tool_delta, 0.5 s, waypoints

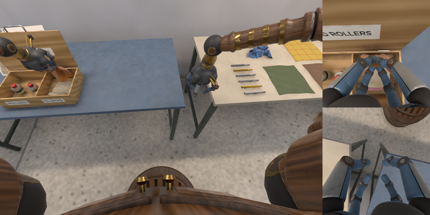R 217 644 514, 0 100 0, -89 0 45, 55, tips 0 -37 179, 37 0 179, 0 37 179, -37 0 179. L -684 618 679, -3 85 53, 68 -37 64, 4, tips 0 11 180, 11 3 182, -1 -13 181, -12 -4 181. Base. Camera 793, 0 86 52, 100 0 0

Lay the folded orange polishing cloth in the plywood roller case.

R500500500500500500499t500500500i500500500m500499500r501500500 L485484520502498499496t500476485i465497475m501535476r536505475 B500500500
